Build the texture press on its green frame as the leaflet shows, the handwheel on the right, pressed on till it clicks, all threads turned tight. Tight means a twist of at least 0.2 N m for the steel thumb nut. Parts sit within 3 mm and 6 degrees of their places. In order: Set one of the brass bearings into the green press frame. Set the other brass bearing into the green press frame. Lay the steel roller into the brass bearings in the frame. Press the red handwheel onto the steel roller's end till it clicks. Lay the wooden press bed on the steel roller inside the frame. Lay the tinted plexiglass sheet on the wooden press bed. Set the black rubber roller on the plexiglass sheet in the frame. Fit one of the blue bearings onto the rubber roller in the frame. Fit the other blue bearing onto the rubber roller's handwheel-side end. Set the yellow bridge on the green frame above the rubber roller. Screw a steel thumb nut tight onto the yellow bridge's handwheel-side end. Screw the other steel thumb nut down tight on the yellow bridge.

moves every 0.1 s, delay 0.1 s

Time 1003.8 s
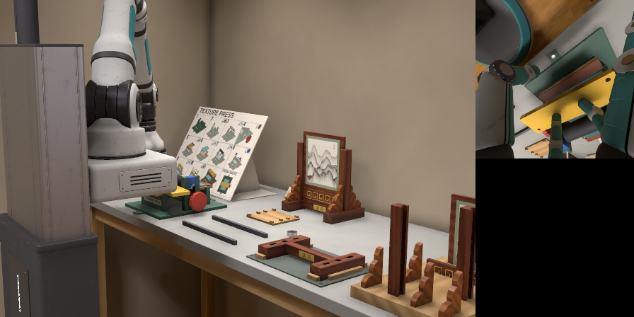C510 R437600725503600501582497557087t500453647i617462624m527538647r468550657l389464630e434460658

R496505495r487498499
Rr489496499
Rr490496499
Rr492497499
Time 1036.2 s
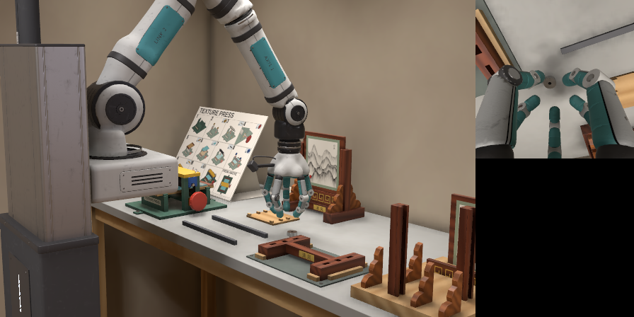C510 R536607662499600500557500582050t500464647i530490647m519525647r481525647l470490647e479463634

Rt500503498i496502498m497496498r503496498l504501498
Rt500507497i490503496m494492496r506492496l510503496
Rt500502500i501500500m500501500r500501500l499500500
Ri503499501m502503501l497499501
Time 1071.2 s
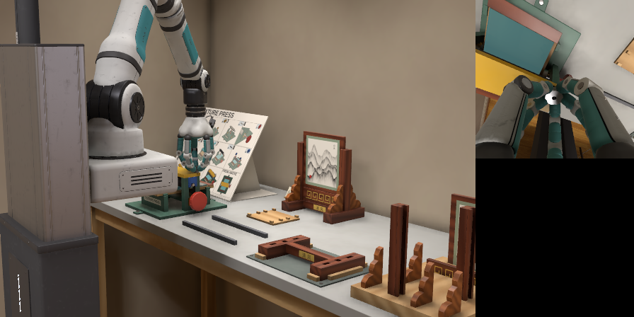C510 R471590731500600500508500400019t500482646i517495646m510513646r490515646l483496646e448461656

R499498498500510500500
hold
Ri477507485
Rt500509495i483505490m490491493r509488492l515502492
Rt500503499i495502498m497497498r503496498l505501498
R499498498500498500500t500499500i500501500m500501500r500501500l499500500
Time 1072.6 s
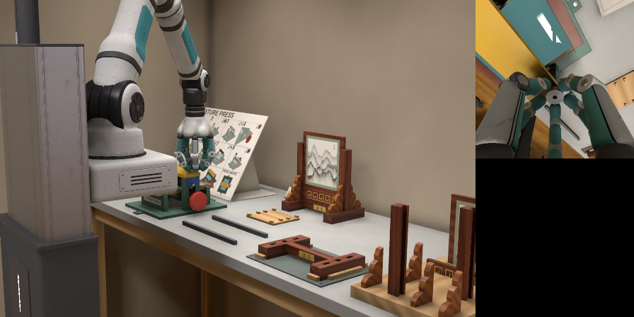C510 R471590730500600500569500428029t500477646i521493646m513517646r487519647l478494646e448461656

R500499499500448500500r499500500l500499500
R500499499500448500500l500499500
R500499499500448500500
R500499499500448500500
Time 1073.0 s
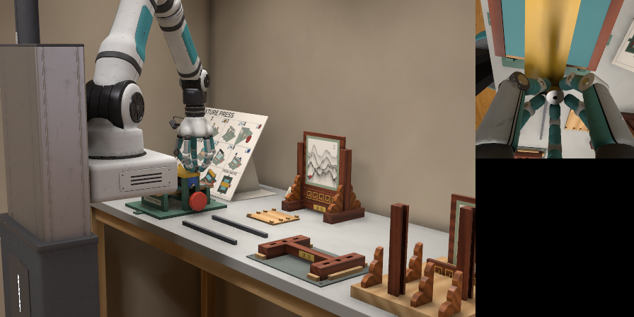C510 R471590731501600500600499506031t500477646i523493646m513519646r486519646l477493646e448461656

R500499498500448501500
R500498498500448501500
R500498499500448500500
R499499499500448500500
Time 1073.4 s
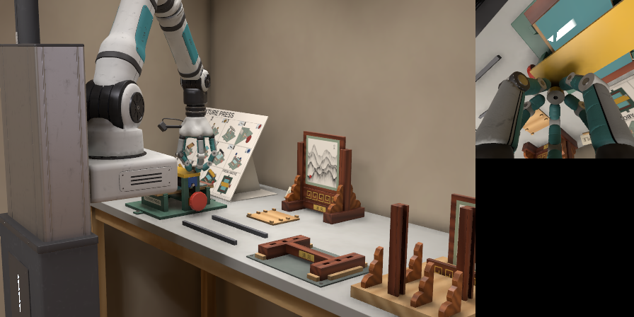C510 R471590730500600500574500567031t500477646i523493646m513519646r486519646l477493646e448461656

R499499499500448500500
R500499499501448500500
R500499499501447500500
R500499498500448500500
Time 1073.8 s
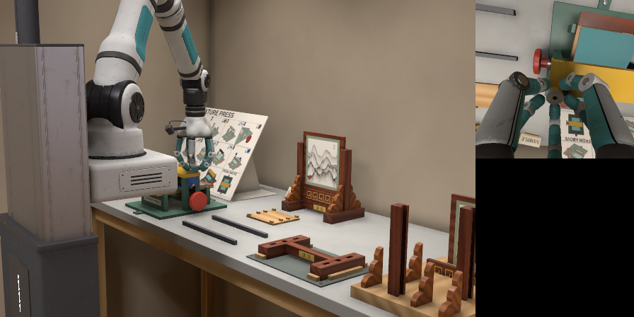C510 R471590731500600501506499600031t500477646i523493646m513519646r486519646l477493646e448461656

R500499498500448500500
R500499499500448500500
R500499499500448500500
R500499499500448500500
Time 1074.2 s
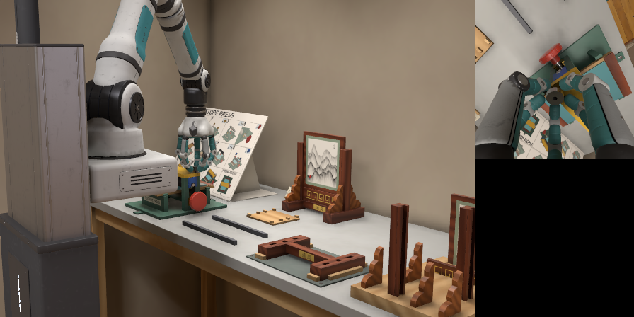C510 R471590731499600500435500576031t500477646i523493646m513519646r486519646l477493646e448461656

R500499498500448500500
R499499498501448500500
R499499499501448500500
R500498499500447499500
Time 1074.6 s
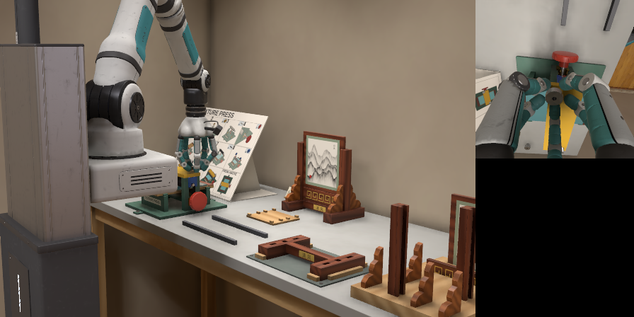C510 R471590730499600500400499509031t500477646i523493646m513519646r486519646l477493646e448461656

R500499499500447499500
R500499499500448500500
R500499498500448501500
R500499498500455500500
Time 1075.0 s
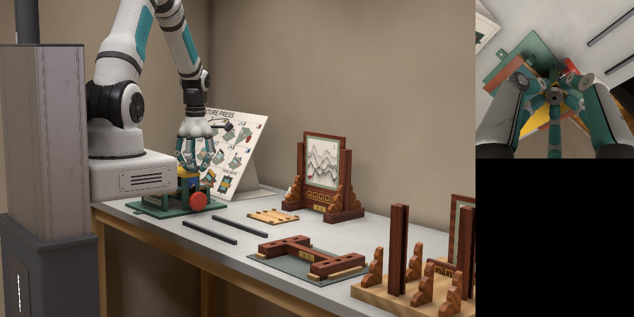C510 R471590731500600499430499429031t500477646i523493646m513519646r486519646l477493646e448461657

R499499498501474500500
hold
R500498499500499500500
hold
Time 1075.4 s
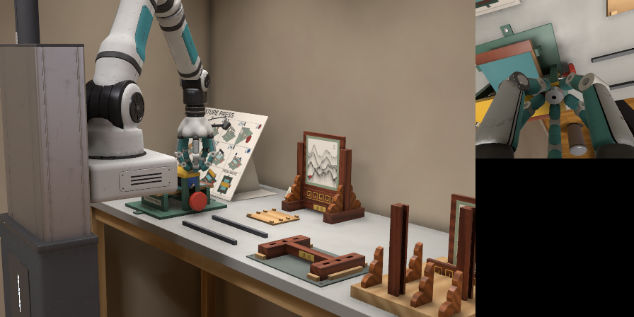C510 R471590730500600500448500415031t500477646i523493646m513519646r486519646l477493646e448461656

R500499499
Rt500501500i498500500m499499500r501498500l502500500
Rt500503500i496501500m498497500r503496500l505501500
R500499499500501500500i496501500
R500499499500503500500t500503501i496502500m498497501r503496500l505502500
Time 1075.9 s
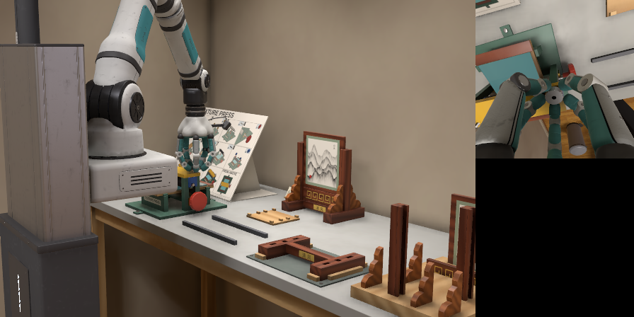C510 R471590730500600500448500415026t500478646i521493646m512517646r488517647l480493647e448461656

R500499499500510500500t500504501i496502500m498497501r503496500l505502500
R500499498500528500500t500500501i496501500m497496500r500499500l500500499
R500500498500544500500t500501499i499500500m499499499r501498499l502500499
R500500498500551500500t500507496i492503495m494492495r506490494l511503495
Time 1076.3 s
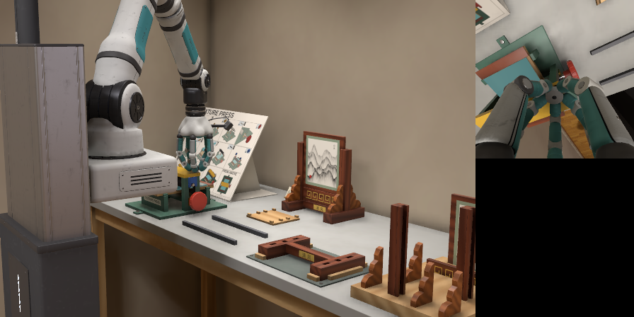C510 R471590731500600500426499433023t500480648i518494647m511515647r489516648l481495647e448461657

R500499499500553500500t500513493i485506491m490487491r510484490l519505490
R500499499500554500500t500516491i481508487m487483487r513480486l524506486
R500499499500553499500t500515492r512480486
R500499498500553499500
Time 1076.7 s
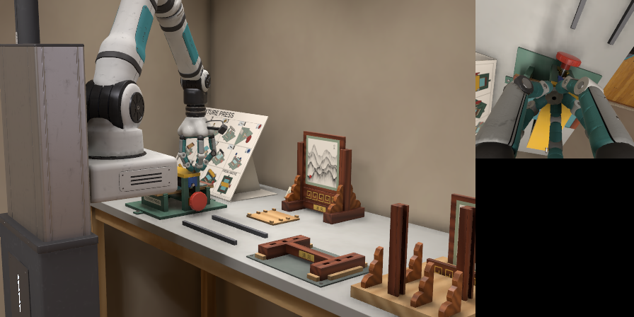C510 R471590731499600500400499505019t500482646i516494646m510513646r491515647l483496647e448461657

R500498498500553500500m488484488r510480487l522505487
R500498498500553500500i482508489
R500499498500553500500
R500498498500553500500
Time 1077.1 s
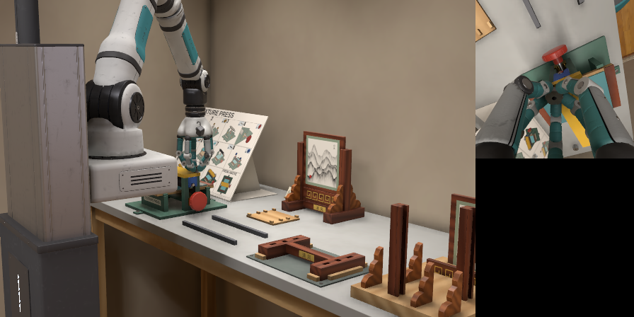C510 R471590731500600500433500574019t500482646i516494646m510513646r491515647l483496647e448461656

R501498498500553500500r510479486
R501499498500553500500
R500499498500553500500
R500499498500553500500i482509488r509479486l523504486
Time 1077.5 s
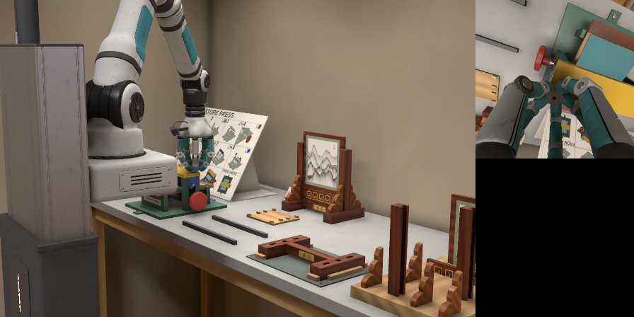C510 R471590731500600501505499600019t500482646i516494646m510513646r491515647l483496647e448461656

R500499498500553500500
R500498497500553500500
R500498497500554501500i482511488m486486488r507478487l523503486
R500499497500546501500
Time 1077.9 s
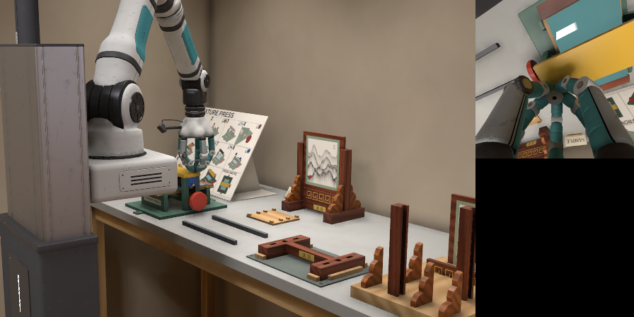C510 R471590731500600501574499567019t500482646i516492646m512512646r493516646l483497646e448461656

R500499498500525500500i483513488m484487488r504476487l523500487
R500498498500508500500
Ri483515487m483488488l523498487
hold
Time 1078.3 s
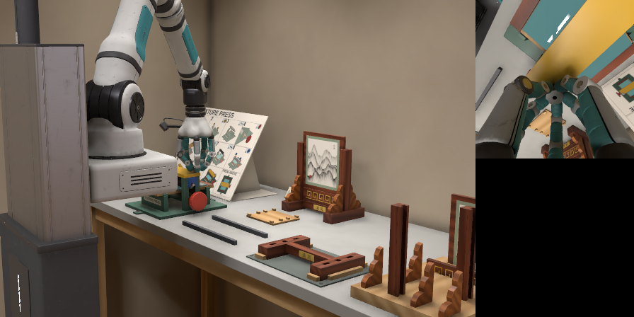C510 R471590731500600501591500541019t500482646i516491646m512512646r493516646l483497646e448461656

R499499498500508500500i483516487m482488488r504476487l523498487
R499499498500527500500
R499498498500542500500i483517487m482489488r503475487l523497487
R499499498500549500500
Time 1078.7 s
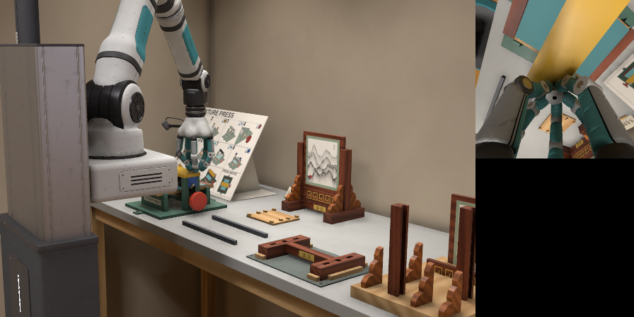C510 R471590731500600501599500517019t500482646i516492646m512512646r492516646l483497646e448461656

R499499498500543500500
R499498498500524500500
hold
hold
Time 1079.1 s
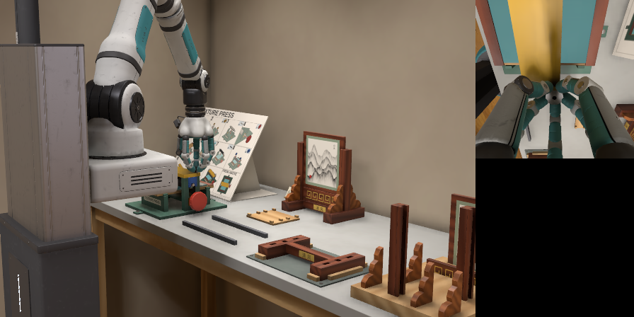C510 R471590731500600500596500471019t500482646i517494646m510513646r490515647l483496646e448461656

R499499498500521500500
R499499498500538500500
R500498498500529500500t500513493i483517487m482489488r508479487l524496487
R500498498500512501500i483517486m480489488r510481487l524494487
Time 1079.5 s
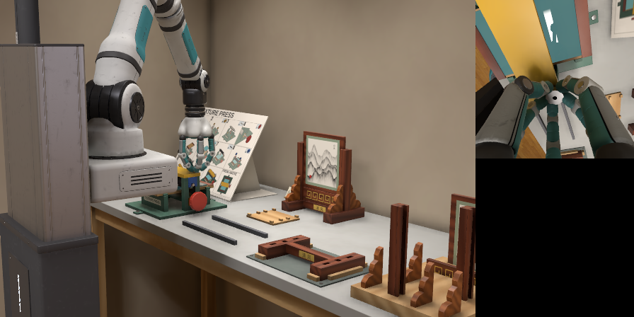C510 R471590731501600500581500442018t500483646i517494646m512512646r487511646l483497646e448461656

Ri481511487m479491488r510483488
R500498499500501500500
Rt500514492i481507487m478492488r510483488l524493487
Rt500511494i485506491m486491491r508487491l518499490
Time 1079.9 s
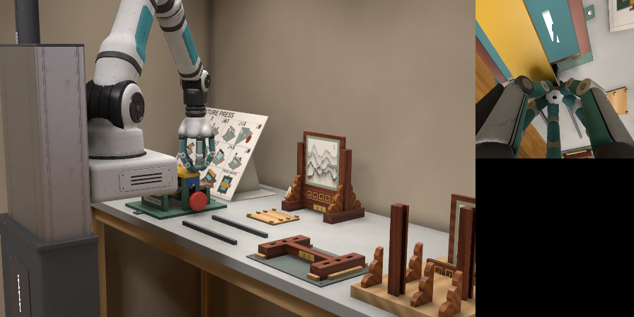C510 R471590730500600500579500439018t500482646i518499646m512512646r489511646l484497646e448461656

R499498499500496500500t500504498i495502497m494498497r503495497l507498497
R499498499500490500500t500499500i500501500m501500500r499500500l500499500
R500499499500485500500i501500500r499500500l499499500
R500499499500483500500t500499500m500500499r499500500
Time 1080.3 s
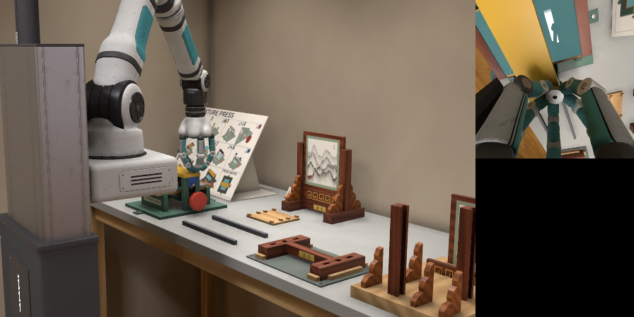C510 R471590730500600500585500448021t500480647i520499646m514513646r488512647l482497647e448461657

R500499499500482500500t500499500m500501500r500501500l499499500
R499499499501483500500t500497499i502499499m501502499r499503499l498499499
R499499498501489500500t500493499i506496499m504507499r497508499l493497499
Rt500490500i511492500m506511500r495513499l490496500
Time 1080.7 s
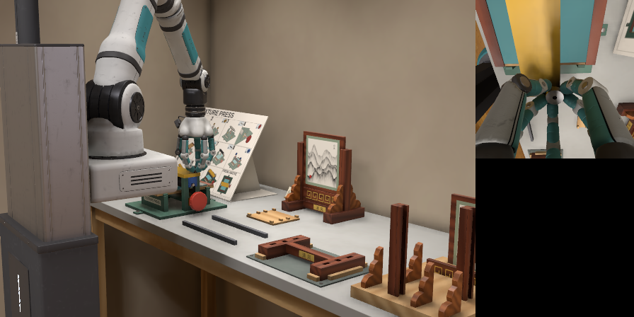C510 R471590731500600500596500471026t500478646i521498646m514515646r486514646l480496646e448461657

Rt500493501i508493501m504509501r496510501l492496501
R500499499i504496501m501505501r498505501
hold
Rl499499500
R500491498
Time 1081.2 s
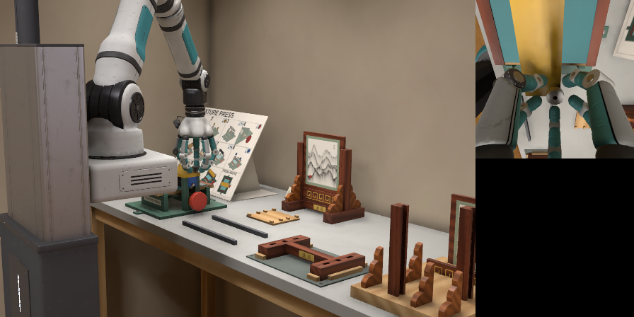C510 R471590731500600500596500472045t500470647i529491646m518524646r482524647l472492647e448461656

R500477498
R500469499
R500469499
R500477499
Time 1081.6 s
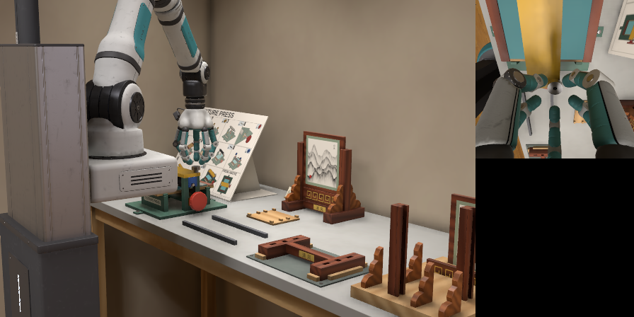C510 R471582731500600501596500472045t500469647i529491646m518524646r482524647l471491647e447458652

R500488498
hold
hold
hold
B500502500
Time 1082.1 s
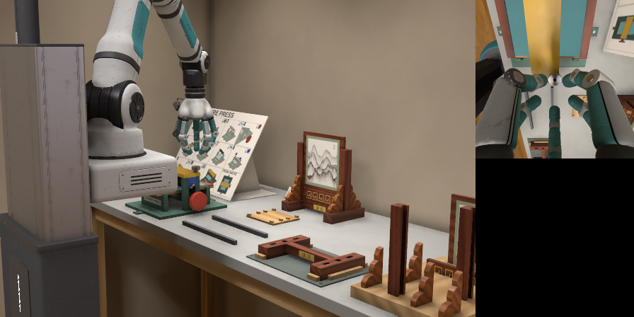C510 R471577730500600500596500472045t500469647i529491646m518524646r482524647l471491647e446456649

B498509500
B496518500
B494528500
B493536500
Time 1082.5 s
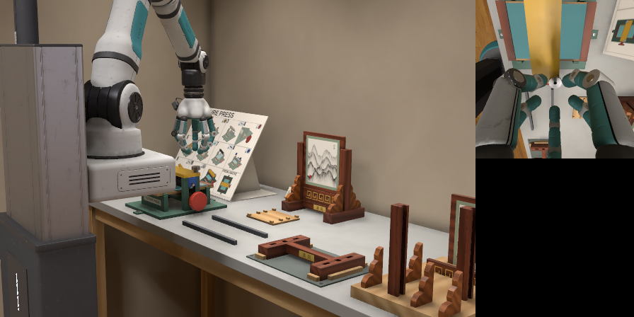C510 R469577733500600501596500472045t500469647i529491646m518524646r482524647l471491647e443457652

B491543500
B490547500
B489550500
B489552500
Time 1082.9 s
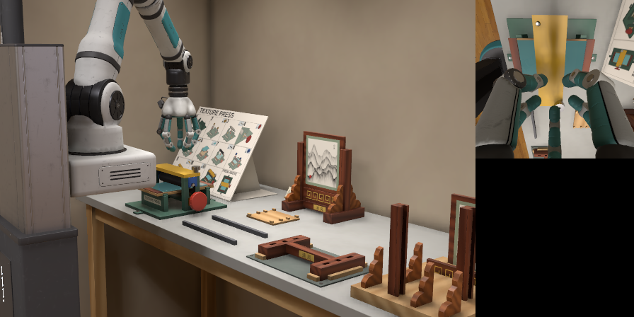C510 R456577746500600500596500472045t500469647i529491646m518524646r482524647l471491647e431457665

R500499499 B489552500
B490549500
B491544500
R501499497500500500500 B492538500
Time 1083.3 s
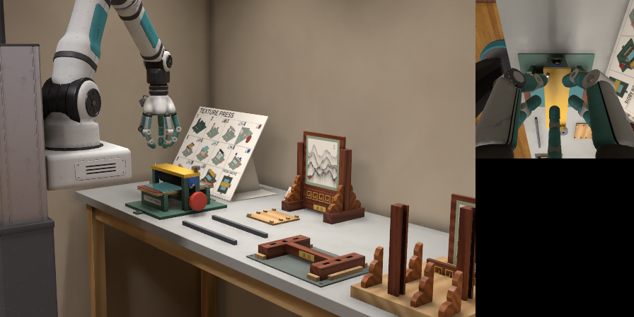C510 R438577763500600500596500472045t500469647i529491646m518524646r482524647l471491647e411457684

B494531500
B496522500
B497513500
hold
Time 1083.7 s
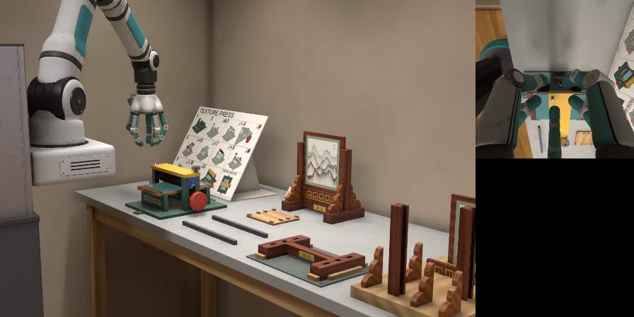C510 R429577771500600500596500472045t500469647i529491646m518524646r482524647l471491647e405456690

R500498498
hold
hold
hold
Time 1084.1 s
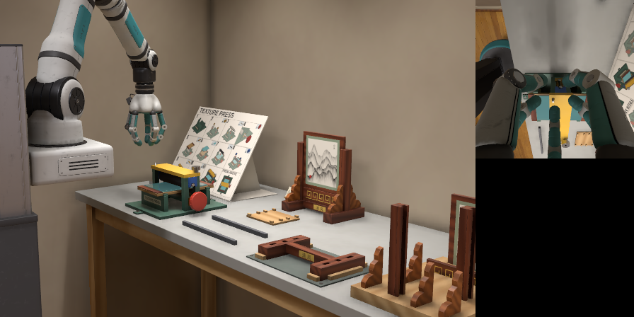C510 R429577772500600500596500472045t500469647i529491646m518524646r482524647l471491647e404456691

hold
hold
hold
R499505509500494500500
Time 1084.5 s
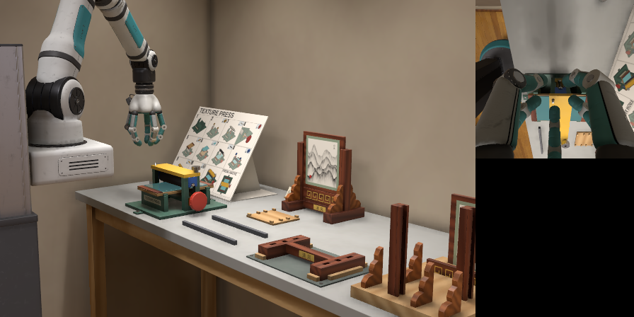C510 R429577772500600500596500472045t500469647i529491646m518524646r482524647l471491647e404457691

R499513521500488500500
R498521534500482500500
R498526542500477500500
R498528546501475500500
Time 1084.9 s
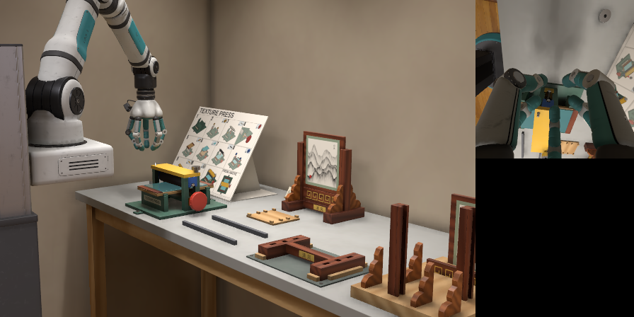C510 R428585786500600499600500497045t500469647i529491646m518524646r482524647l471491647e406465704

R498528547501474500500
R498528547501474500500
R497529546501474500500
R498528545501475500500
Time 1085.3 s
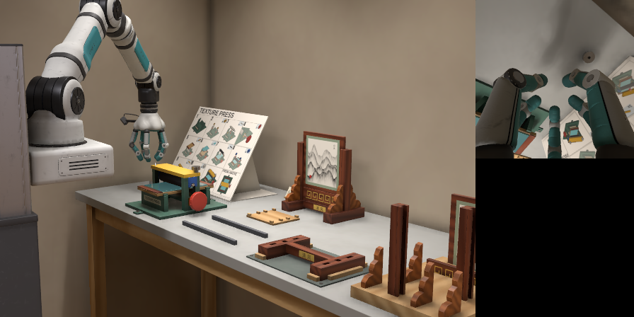C510 R428596804500600499595500530045t500469647i529491646m518524646r482524647l471491647e407478717

R498525542501476500500
R498520533501481500500
R499513522501487500500
R500505511
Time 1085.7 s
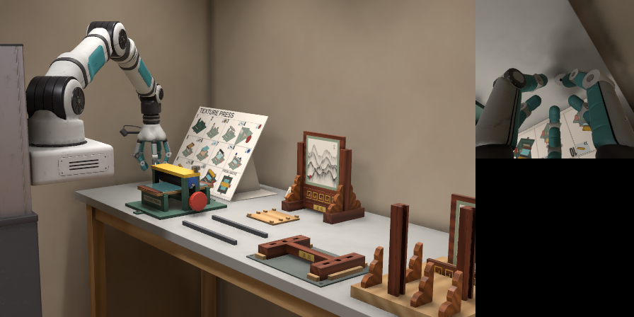C510 R427607820500600499581501558045t500469647i529491646m518524646r482524647l471491647e408497730

hold
R499498499501500500500
hold
R500500498
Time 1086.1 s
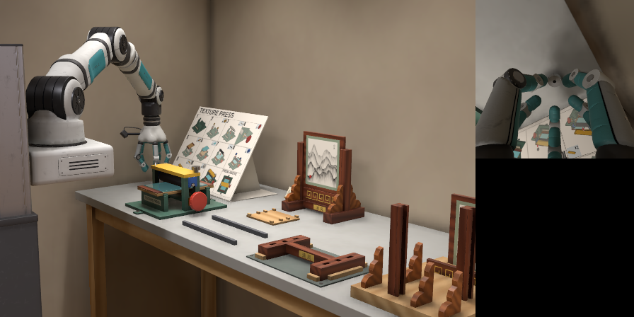C510 R427608822500600500579500561045t500469647i529491646m518524646r482524647l471491647e408501732

R500509498
R500518498501500500500
R500522498
R500521498
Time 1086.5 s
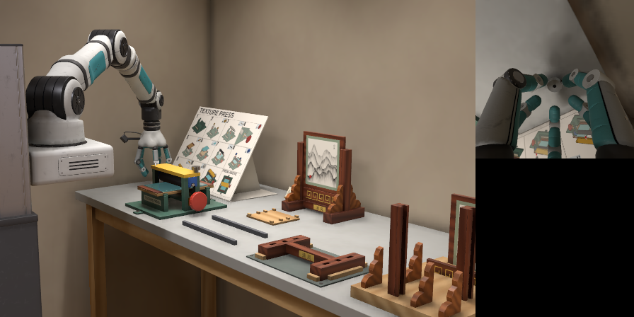C510 R427614822500600500579500561045t500469647i529491646m518524646r482524647l471491647e408504733

R500516499
R500510499
R500503499
hold
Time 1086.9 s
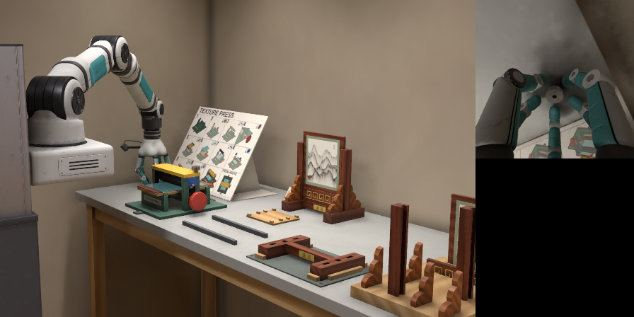C510 R427620822500600501579500561045t500469647i529491646m518524646r482524647l471491647e409507734

hold
Rt500503500i499500500m499499500r501499500l502500500
Rt500506500i496501500m497496500r503496500l505501500
Rt500506500
Rt500506500i495501500m497496500r503496500l505502500
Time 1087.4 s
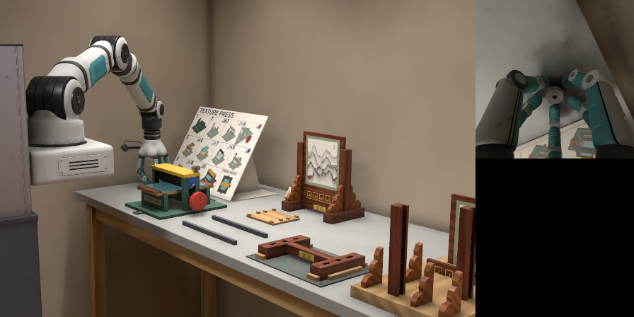C510 R427620822500600501579500561039t500474647i527492646m516522647r484522647l474491647e409507734

Rt500506500i495501500m497496500r503496500l505502500
Rt500506500i495501500m497496500r503496500l505502500
Rt500506500i495501500m497496500r503496500l505502500
Rt500506500i495502500m497496500r503496500l505502500
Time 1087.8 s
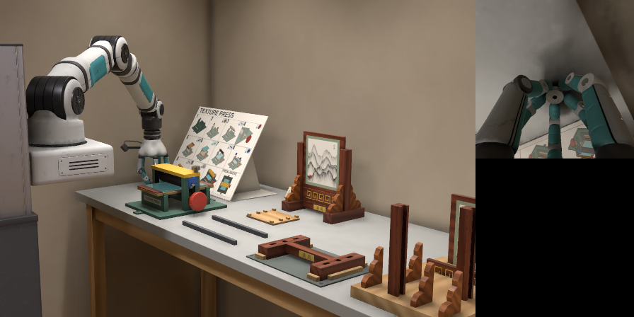C510 R427620822500600501579500561026t500481647i522493647m513518647r487518647l480493647e409507734

Ri495502500m497496500r503495500l505502500
Rt500500499i495502500m500500499r501499499l506502499
Ri495502500m500500499l501500499
Rt500509496i493502496m494492495r506492495l509503495
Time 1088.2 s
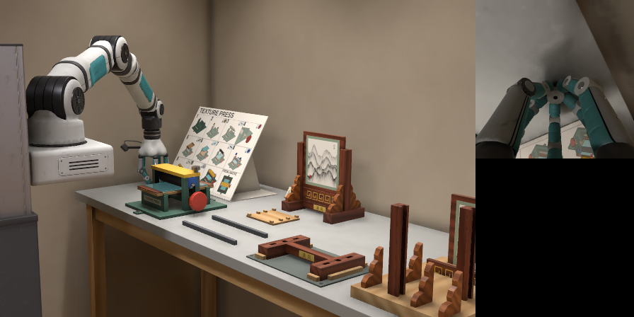C510 R427620822500600501579500561024t500482648i518494647m512517647r488516648l483495648e409507734

Rt500515494i486504491m489484491r511485491l516505491
Rt500518491i480506486m485480487r514480487l522507486
Ri480506487
Rr514480486
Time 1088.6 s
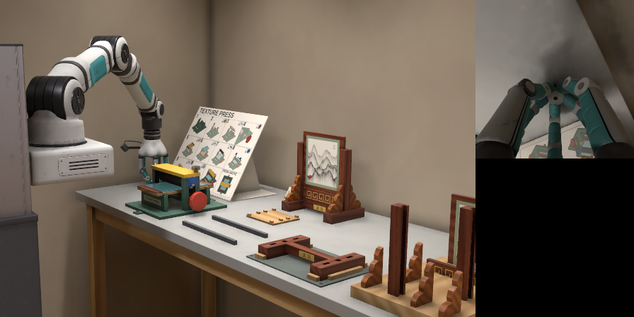C510 R427620822500600501579500561020t500485647i516495646m512515647r489515647l484494647e409507734

Rl520508487
Ri480505488r514481487
hold
hold
R500494499
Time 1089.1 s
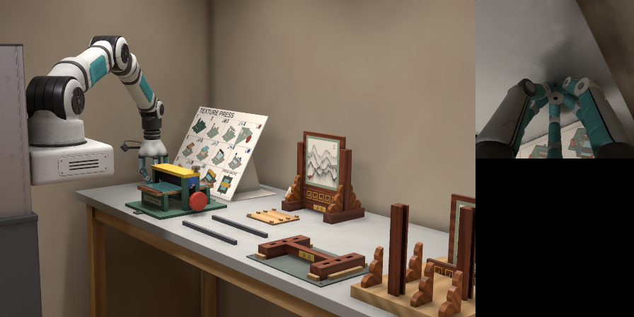C510 R427620822500600501579500561019t500485647i516496646m511515647r489515647l484494647e409507734

R500489499
R500483498
R500479498
R499477499i480504488m485482487r514481486l520509487
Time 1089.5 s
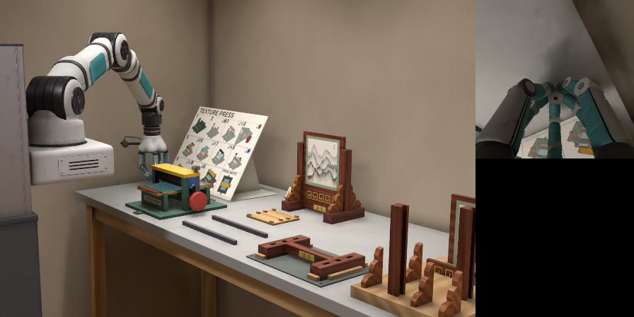C510 R427615822500600501579500561019t500485647i516496646m511515647r489515647l484494647e409505733

R499480499
R500487498
R500495498
hold
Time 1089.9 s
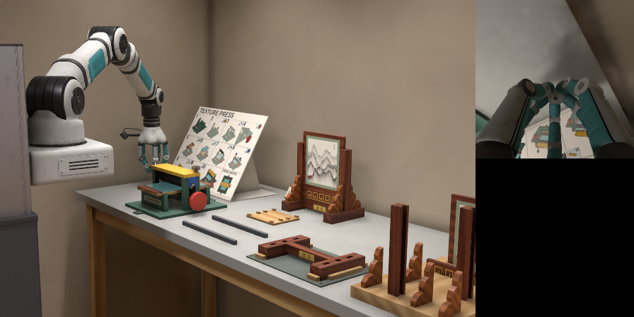C510 R427609822500600501579500561020t500485647i516495646m512515647r489515647l484495647e408501731

hold
hold
R501491492500487500500
R503483485500473500500
R504476478500462500500
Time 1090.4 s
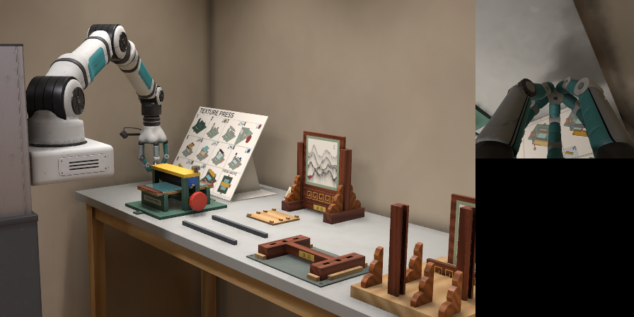C510 R427607820500600501571500571020t500485647i516495646m512515647r489515647l484495647e408499731

R504474473500455500500m484483486l519510487
R504472471500450500500
R505473471500449499500
R505475470500449499500
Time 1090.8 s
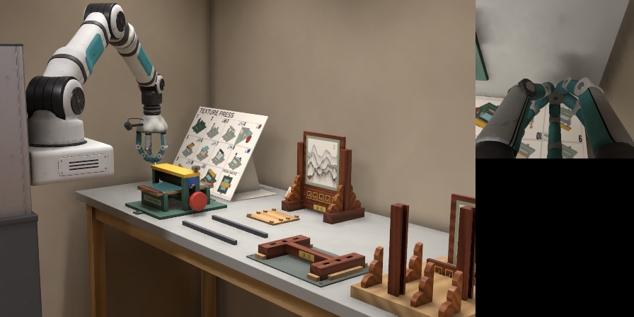C510 R429596809500600501511499599020t500485647i516495646m511515647r489515647l484495647e408485723

R505477469499449500500
R506480468499449500500
R506484467499450499500
R506489466500451499500
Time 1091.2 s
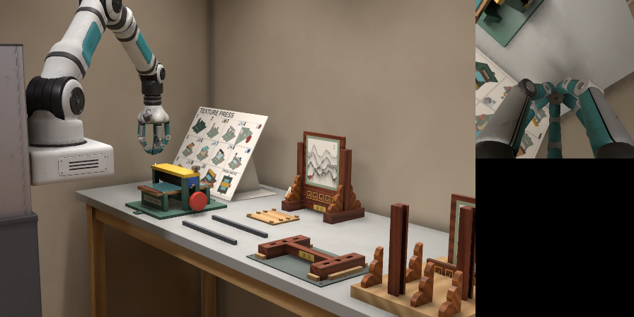C510 R432587796500600501440499580020t500485647i516495646m511515647r489515647l484495647e408473713

R506494464500451500500
R506497462499451500500
R506498462499451500500
R507499462500451500500
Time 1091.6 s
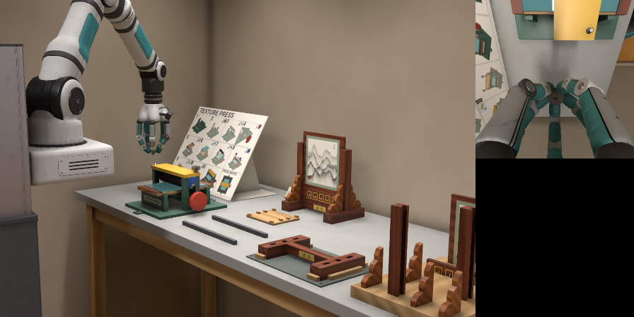C510 R434585781500600500402500520020t500485647i516495646m511515647r489515647l484495647e408464703

R507499462500451500500
R507499462500451499500
R506499464500455499500
R504499471500465500500
